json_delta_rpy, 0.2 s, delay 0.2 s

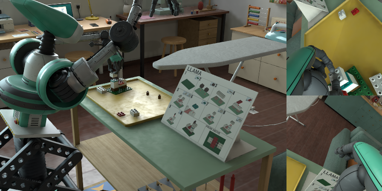R 600 -131 1264, -1 1 -100, 100 -9 -1, 96, tips 15 -12 123, 21 106 124, 4 106 125, -13 107 122, -28 104 102. L 551 260 874, 0 1 -100, -11 99 1, 8, tips 18 -30 107, 18 -62 108, 7 -45 65, -10 -42 58, -22 -41 53. Base. Camera -352 -1435 1536, 50 77 -38, 84 -54 0

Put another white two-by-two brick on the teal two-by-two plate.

{"left": {"grip": 0.00, "index": {"index_x": 0.0, "index_y": -1.0, "index_z": 0.9}}}
